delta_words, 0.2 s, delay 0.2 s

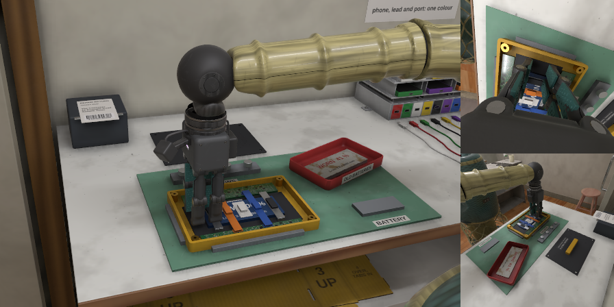R -24 475 693, 0 100 0, -34 0 94, 29. Camera 513, 2 47 88, 100 -5 0

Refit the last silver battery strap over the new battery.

R up 2 near 1 open 13
